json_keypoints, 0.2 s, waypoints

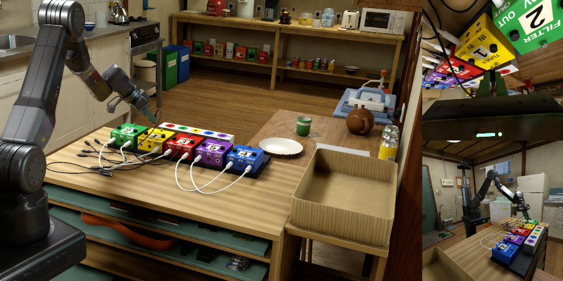R 730 146 131, 59 -24 -77, 38 92 0, 11. Base. Camera -536 -970 720, 77 52 -37, 57 -82 5
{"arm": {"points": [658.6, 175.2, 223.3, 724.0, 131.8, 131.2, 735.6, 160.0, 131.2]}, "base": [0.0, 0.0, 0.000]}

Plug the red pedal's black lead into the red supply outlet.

{"arm": {"points": [704.4, 179.6, 210.2, 785.2, 136.2, 132.2, 792.6, 154.7, 132.2]}, "base": [0.1, 0.0, 0.001]}
